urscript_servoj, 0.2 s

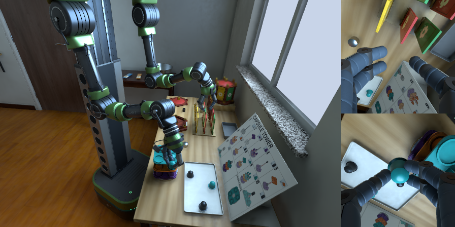R joints -2 6 106 -15 -74 -158, 556 -230 164, 1 0 -100, -94 35 -1, 18, tips 0 -17 146, 12 17 147, -12 18 147. L joints -6 3 116 -27 -88 -131, 521 217 202, 9 -9 -99, 67 74 -1, 30, tips 0 24 146, 12 -23 146, -12 -23 147. Torso joints 664. Base. Camera 809 -675 722, -44 73 -53, 85 53 3
servoj([-0.0387, 0.0985, 1.8507, -0.2594, -1.2911, -2.7584]) # right
rq_move(219) # right
set_thumb([0.000, -0.017, 0.146]) # right
set_index([0.012, 0.017, 0.147]) # right
set_middle([-0.012, 0.018, 0.147]) # right
servoj([-0.0977, 0.0449, 2.0292, -0.4726, -1.5368, -2.2797]) # left
rq_move(194) # left
set_thumb([0.000, 0.024, 0.146]) # left
set_index([0.012, -0.023, 0.146]) # left
set_middle([-0.012, -0.023, 0.147]) # left
set_torso([0.664])
set_base([0.000, 0.000, 0.0000])

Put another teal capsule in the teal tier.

servoj([-0.0776, -0.0390, 2.0623, -0.2870, -1.3842, -2.7377]) # right
rq_move(249) # right
set_thumb([0.000, -0.011, 0.144]) # right
set_index([0.012, 0.012, 0.145]) # right
set_middle([-0.012, 0.014, 0.146]) # right
set_base([0.000, 0.000, 0.0001])
